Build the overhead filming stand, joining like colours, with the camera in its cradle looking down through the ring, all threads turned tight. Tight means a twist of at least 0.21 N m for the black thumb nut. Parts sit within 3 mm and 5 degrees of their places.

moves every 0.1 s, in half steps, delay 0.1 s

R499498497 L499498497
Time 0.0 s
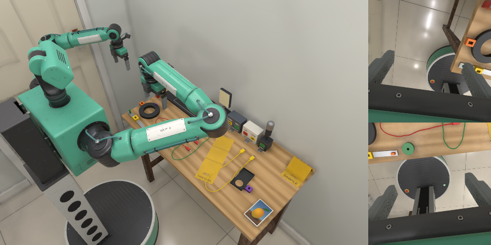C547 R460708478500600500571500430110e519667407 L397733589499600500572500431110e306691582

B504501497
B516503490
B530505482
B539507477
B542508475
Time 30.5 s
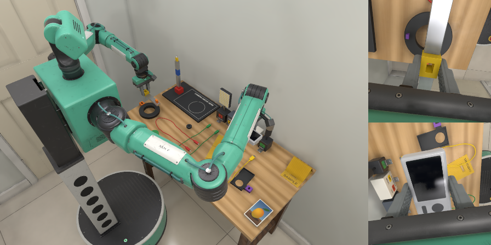C547 R559715432500600500425500434057e513670351 L436750547499600499424499435028e365686606

L555414552
L559416555
L560422558502498501500
L565426562
L568432565e537466492
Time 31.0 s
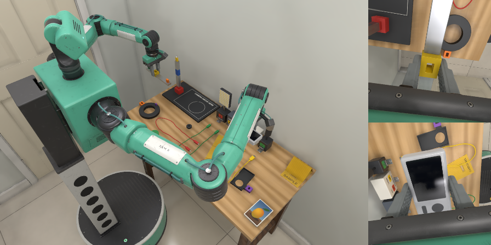C547 R559715432500600500425500434057e513670351 L452727562499600499425499434028e371675606

L569442568e545470489
L574446572501498498500e552474485
L575454570e553480483
L568462565501498498500e554484481
L547492547e542494485
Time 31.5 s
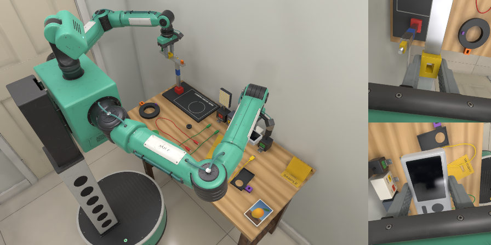C547 R559715432500600500425500434057e513670351 L473712581499600499426499433028e383667603

L523520525e522512493
L505520510e510512497
hold
L496500499
hold
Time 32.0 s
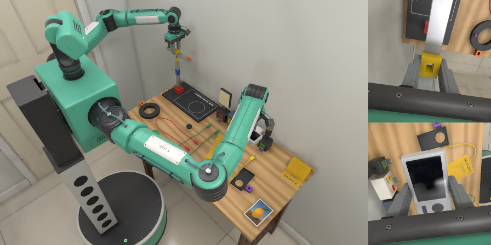C547 R559715433500600500425500434057e512670351 L480713588500600499426499433028e388667601

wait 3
L496498501
hold
hold
L497500501
L498504499
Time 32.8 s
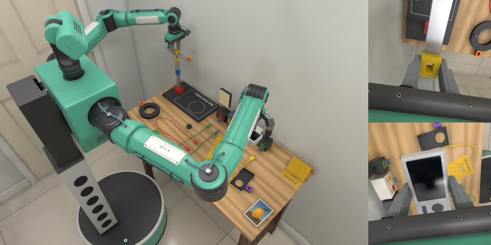C547 R559715432500600500425500434057e513670351 L480713588500600499426499433028e388667601

L497506497
L497508497
L496508499
L498508499
L497508501
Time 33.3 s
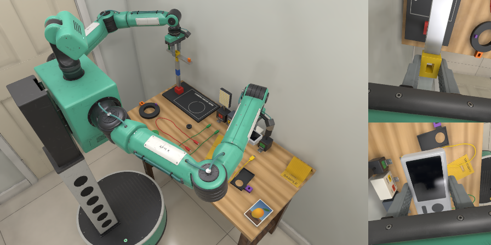C547 R559715432500600500425500434057e513670351 L480716587500600499426499433028e388669601

L496508501
L496508501
L496508499
L496508499498500499500
L497508501
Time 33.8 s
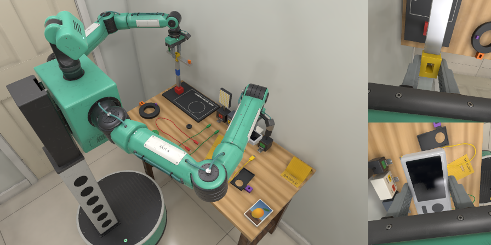C547 R559715432500600500425500434057e513670351 L480719587500600499426499433028e388670601

L497510501
L496510499
L496508499
L496508501
L497508501
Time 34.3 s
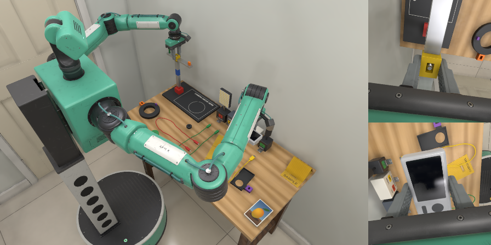C547 R559715432500600500425500434057e513670351 L480722587500600499426499433028e388672601

L497508501
L496508499
L496508499
L496508501
hold
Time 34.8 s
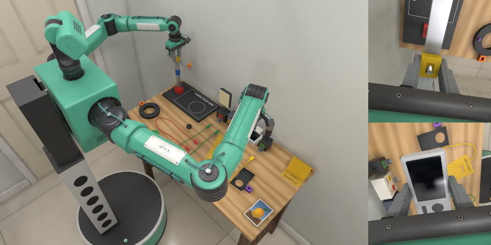C547 R559715432500600500425500434057e513670351 L480725587500600499426499433028e388673602

hold
hold
L498502499500500500523
hold
hold
hold
